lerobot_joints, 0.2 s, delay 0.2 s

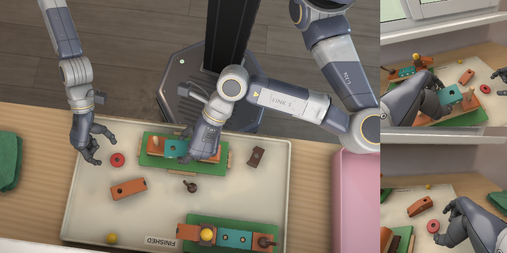R joints 72 75 -107 107 47 -33 79, 510 -189 69, 13 55 -82, 97 -23 0, 35, tips 15 12 124, 15 81 125, 6 43 74, -10 40 66, -21 39 59. L joints 33 81 -95 121 36 -78 119, 449 14 145, 13 -45 -88, -96 -28 0, 25, tips 15 -19 124, 15 -72 125, 7 -45 63, -10 -43 56, -22 -42 51. Torso joints 457. Base. Camera 645 103 1053, -27 -9 -96, -33 94 0
{"right_j1.pos": 72.0, "right_j2.pos": 74.6, "right_j3.pos": -107.5, "right_j4.pos": 107.4, "right_j5.pos": 46.8, "right_j6.pos": -32.8, "right_j7.pos": 79.4, "right_grip.pos": 37, "right_thumb_x.pos": 14.8, "right_thumb_y.pos": 12.3, "right_thumb_z.pos": 124.3, "right_index_x.pos": 15.5, "right_index_y.pos": 81.2, "right_index_z.pos": 125.4, "right_middle_x.pos": 6.1, "right_middle_y.pos": 43.4, "right_middle_z.pos": 74.2, "right_ring_x.pos": -9.8, "right_ring_y.pos": 40.0, "right_ring_z.pos": 66.1, "right_little_x.pos": -21.0, "right_little_y.pos": 39.4, "right_little_z.pos": 59.5, "left_j1.pos": 33.2, "left_j2.pos": 81.4, "left_j3.pos": -94.6, "left_j4.pos": 121.3, "left_j5.pos": 36.1, "left_j6.pos": -78.2, "left_j7.pos": 118.7, "left_grip.pos": 26, "left_thumb_x.pos": 14.9, "left_thumb_y.pos": -19.3, "left_thumb_z.pos": 124.1, "left_index_x.pos": 15.1, "left_index_y.pos": -72.4, "left_index_z.pos": 125.2, "left_middle_x.pos": 6.7, "left_middle_y.pos": -45.2, "left_middle_z.pos": 62.9, "left_ring_x.pos": -10.1, "left_ring_y.pos": -43.4, "left_ring_z.pos": 55.8, "left_little_x.pos": -22.1, "left_little_y.pos": -42.1, "left_little_z.pos": 50.9, "t1.pos": 457.4, "forward.pos": 0.0, "left.pos": 0.0, "turn_left.pos": 0.0}

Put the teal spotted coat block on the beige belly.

{"right_j1.pos": 72.1, "right_j2.pos": 74.6, "right_j3.pos": -107.4, "right_j4.pos": 107.6, "right_j5.pos": 46.7, "right_j6.pos": -33.0, "right_j7.pos": 79.4, "right_grip.pos": 36, "right_thumb_x.pos": 14.6, "right_thumb_y.pos": 11.7, "right_thumb_z.pos": 124.3, "right_index_x.pos": 15.4, "right_index_y.pos": 81.0, "right_index_z.pos": 125.3, "right_middle_x.pos": 6.1, "right_middle_y.pos": 43.5, "right_middle_z.pos": 73.8, "right_ring_x.pos": -9.9, "right_ring_y.pos": 40.0, "right_ring_z.pos": 65.9, "right_little_x.pos": -20.8, "right_little_y.pos": 39.5, "right_little_z.pos": 59.5, "left_j1.pos": 36.0, "left_j2.pos": 80.8, "left_j3.pos": -96.0, "left_j4.pos": 123.8, "left_j5.pos": 35.6, "left_j6.pos": -74.8, "left_j7.pos": 115.4, "left_grip.pos": 10, "left_thumb_x.pos": 16.9, "left_thumb_y.pos": -41.2, "left_thumb_z.pos": 119.1, "left_index_x.pos": 17.9, "left_index_y.pos": -51.0, "left_index_z.pos": 119.5, "left_middle_x.pos": 6.7, "left_middle_y.pos": -44.6, "left_middle_z.pos": 62.8, "left_ring_x.pos": -10.2, "left_ring_y.pos": -43.7, "left_ring_z.pos": 55.6, "left_little_x.pos": -21.4, "left_little_y.pos": -41.4, "left_little_z.pos": 50.8, "t1.pos": 457.4, "forward.pos": -0.1, "left.pos": 0.0, "turn_left.pos": 0.0}
